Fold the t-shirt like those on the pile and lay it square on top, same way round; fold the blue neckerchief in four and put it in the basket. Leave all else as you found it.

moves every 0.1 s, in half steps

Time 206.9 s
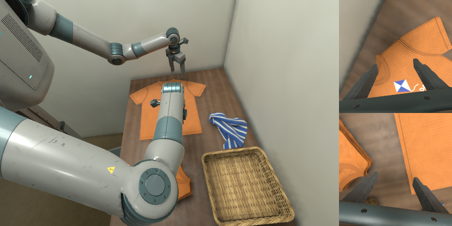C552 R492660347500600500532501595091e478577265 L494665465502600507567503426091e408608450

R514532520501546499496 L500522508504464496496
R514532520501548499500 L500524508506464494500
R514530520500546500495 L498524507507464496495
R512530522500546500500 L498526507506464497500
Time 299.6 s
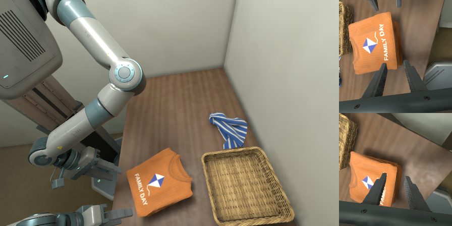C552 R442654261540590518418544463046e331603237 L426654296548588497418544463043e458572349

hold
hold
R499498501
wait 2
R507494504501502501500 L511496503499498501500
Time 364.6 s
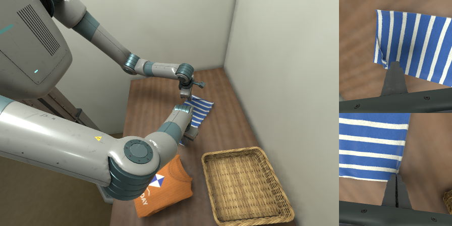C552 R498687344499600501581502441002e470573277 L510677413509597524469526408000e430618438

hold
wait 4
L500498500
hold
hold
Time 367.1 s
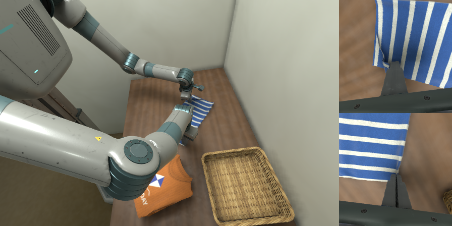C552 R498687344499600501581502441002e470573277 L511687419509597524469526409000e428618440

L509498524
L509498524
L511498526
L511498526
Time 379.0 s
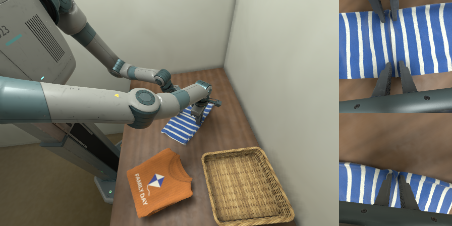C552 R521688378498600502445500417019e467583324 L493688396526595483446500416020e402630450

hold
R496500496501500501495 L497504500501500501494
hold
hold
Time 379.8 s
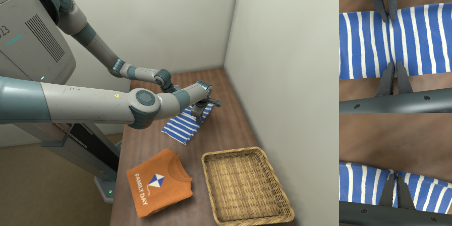C552 R521688378497600502445500416009e467583324 L494688396526595483446500416010e403630450

hold
R496500496500500500497 L496504498500500500497
hold
R497500497500500500504 L497504500500500500503
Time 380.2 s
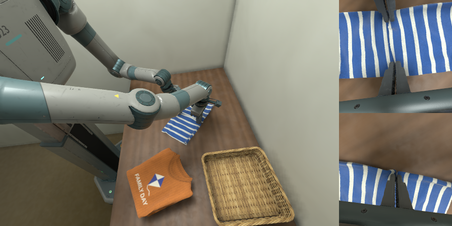C552 R521688378497600502445500416004e467583324 L493688396526595483446500416005e402630450

hold
R497500497500500500495 L497504500501500501495
hold
hold
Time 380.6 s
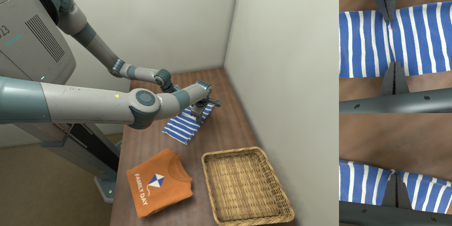C552 R521688378497600502445500416002e467583324 L494688396526595483446500416002e402630450

hold
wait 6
L497504497500500500510
L499504496500500500511
hold
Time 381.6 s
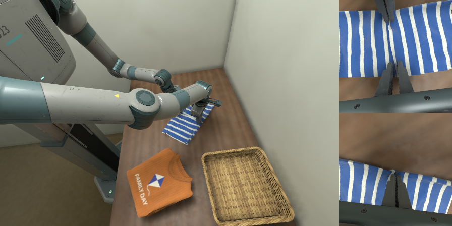C552 R521688378497600502445500416002e467583324 L494688396526595483446500416012e402630450

L500502497500500500507
L502502496
hold
L499496499
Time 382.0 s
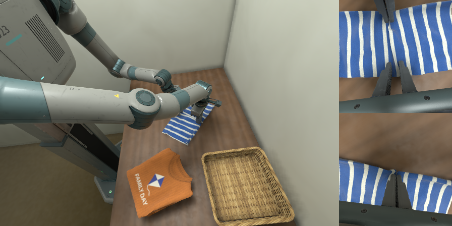C552 R521688378497600502445500416002e467583324 L494688395526595483446500416019e403630449

L497492500500500500503
L496486501
L496484501501500501504
L496488501504500504500
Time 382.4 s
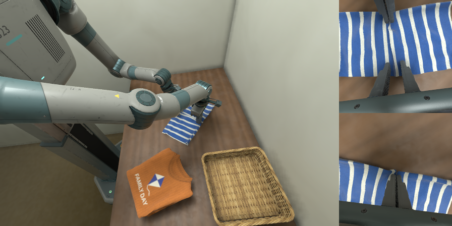C552 R521688378497600502445500416002e467583324 L493686396526595483446500416026e403630450

L499492499505500509504
L502496496510500513500
L504498493514500520504
L503498492516500523500
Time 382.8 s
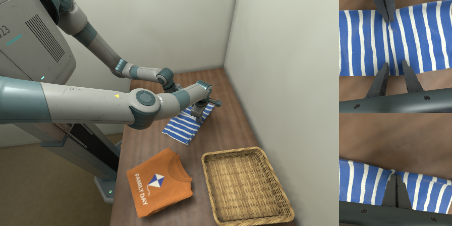C552 R521688378497600502445500416002e467583324 L494686396519597488446500416034e408629447

L503498492515500524504
L502498493514500520500
L500500494509500516500
L500502497507500510500
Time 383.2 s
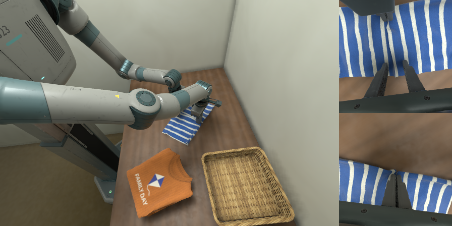C552 R521688378497600502445500416002e467583324 L494686394506600496446500416038e418628442

L499506499
L499510499
L499514499
L499514499
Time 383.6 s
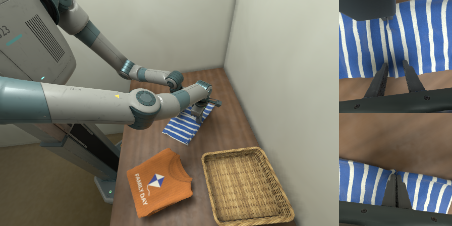C552 R521688378497600502445500416002e467583324 L495687394504600497446500416038e419628440

L499512499
L499506499
hold
hold
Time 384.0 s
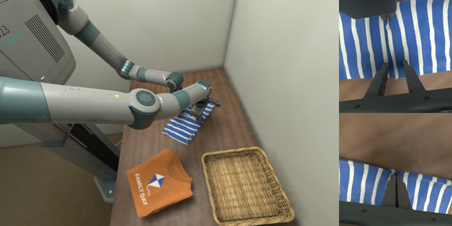C552 R521688378497600502445500416002e467583324 L494688395504600497446500416038e419628440

L499504499500500500494
hold
hold
hold
L497504497499502499496
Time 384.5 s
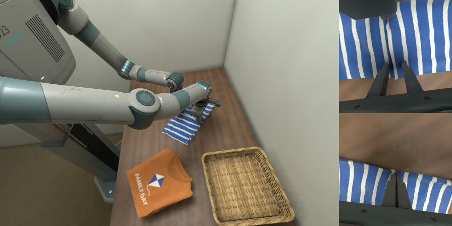C552 R521688378497600502445500416002e467583324 L495688395504600498446500416033e419628440

hold
hold
L499504499500500500500
L499504499500500500495
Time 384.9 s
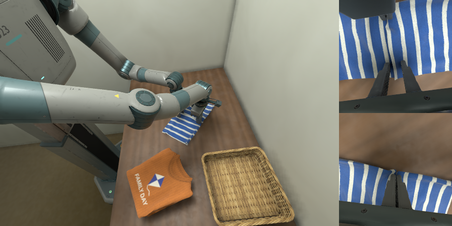C552 R521688378497600502445500416002e467583324 L495688395504600497445500416029e419628441

hold
hold
L496504498500500500496
hold
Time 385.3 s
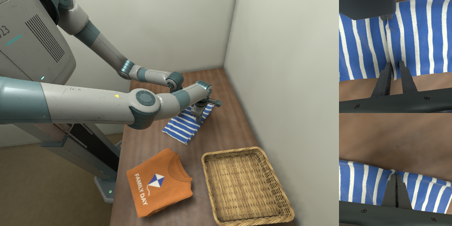C552 R521688378497600502445500416002e467583324 L495688395504600497445500416021e419628440

hold
hold
L497504500500500500495
hold
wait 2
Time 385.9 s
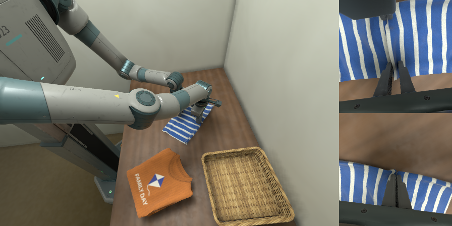C552 R521688378497600502445500416002e467583324 L495688395504600497445500416016e419628440

L499504499500500500496
hold
hold
hold
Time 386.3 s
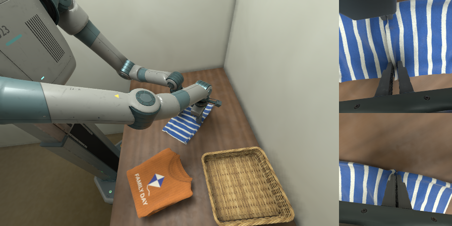C552 R521688378497600502445500416002e467583324 L495688395504600497445500416012e420628440

L497504497500500500496
hold
hold
hold
L497504500499500499497
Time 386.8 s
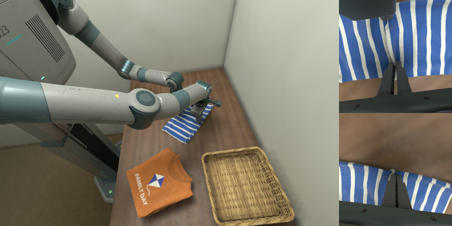C552 R521688378497600502445500416002e467583324 L495688394504600498445500416007e420628440

hold
L497504500500500500504
L497504500500500500500
L497504497500500500495
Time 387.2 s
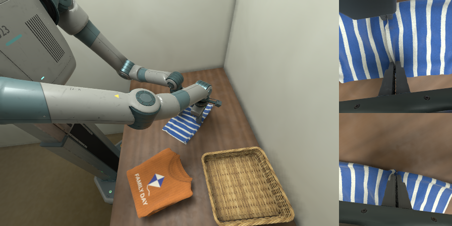C552 R521688378497600502445500416002e467583324 L495688394504600497445500416004e419628440

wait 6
L497504500
hold
hold
R497498497 L497500500
R497494497 L497496500
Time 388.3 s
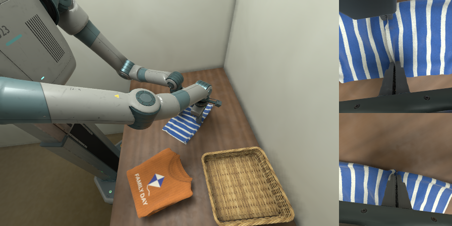C552 R521688378497600502445500416002e467583324 L495688395504600497445500416003e419628441

R496488496 L497490500
R496480496 L499482499
R496474496 L499474499
R496470498 L499470499
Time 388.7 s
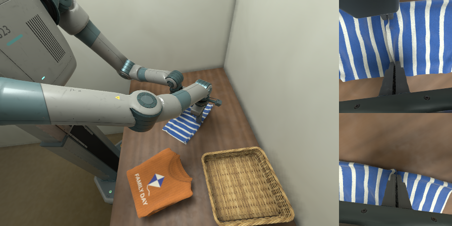C552 R521686378497600502445500416002e469583320 L495686395504600497445500416003e419628441

R497468497 L497466500
R497462497 L499462499
R496456496499500501500 L497456500499500501500
R496448496497500503500 L499450499
